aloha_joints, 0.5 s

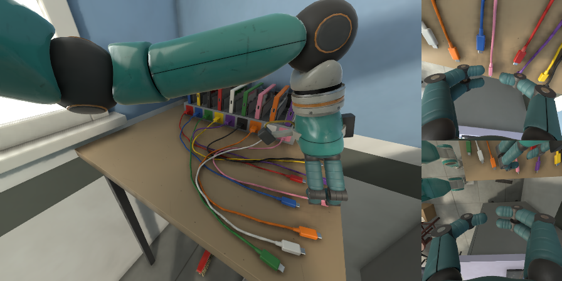R joints 99 60 -83 125 95 -78 89, 354 -120 157, 0 0 -100, 100 -6 0, 13, tips 0 -16 130, 12 15 130, -12 15 130. L joints 62 25 -52 92 64 -85 -103, 441 -33 32, 0 -30 -95, 98 17 -5, 23, tips 0 21 129, 12 -19 131, -12 -19 130. Torso joints 477. Base. Head 29 32. Camera 187 43 252, 74 40 -53, 48 -88 0
[1.091, 0.434, -0.900, 1.605, 1.111, -1.490, -1.797, 0.18, 0.000, 0.021, 0.129, 0.012, -0.019, 0.131, -0.012, -0.019, 0.130, 1.732, 1.040, -1.454, 2.181, 1.661, -1.368, 1.558, 0.11, 0.000, -0.016, 0.130, 0.012, 0.015, 0.130, -0.012, 0.015, 0.130, 0.477, 0.000, 0.000, 0.000, 0.498, 0.562]

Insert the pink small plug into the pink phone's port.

[1.084, 0.422, -0.910, 1.592, 1.098, -1.476, -1.800, 0.18, 0.000, 0.021, 0.130, 0.012, -0.020, 0.131, -0.012, -0.020, 0.131, 1.730, 1.041, -1.453, 2.182, 1.660, -1.365, 1.557, 0.11, 0.000, -0.016, 0.130, 0.012, 0.015, 0.130, -0.012, 0.015, 0.130, 0.477, 0.000, 0.000, 0.000, 0.498, 0.562]
